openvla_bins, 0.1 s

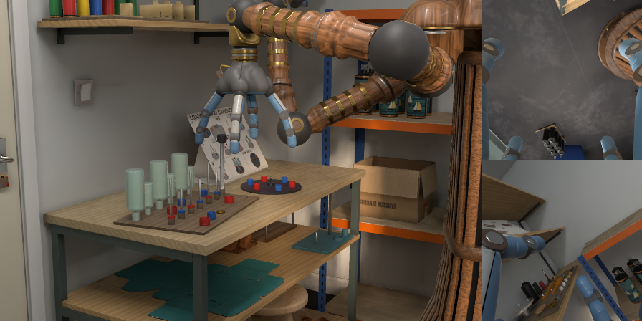R 226 -648 2254, 41 -51 76, 27 86 44, 70, tips 0 -45 178, 146 0 157, 0 45 178, -146 0 157. L 10 -50 1482, 0 98 18, 21 -18 96, 195, tips 0 110 179, 110 0 179, 0 -110 179, -110 0 179. Base. Camera 1357, 0 -98 -18

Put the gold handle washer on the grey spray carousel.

120 121 115 145 130 121 92 128 128 128 128 128 128 128 128 128 128 128 128 128 128 128 128 128 128 255 128 128 128 128 128 128 128 128 128 128 128 128 128 128 128
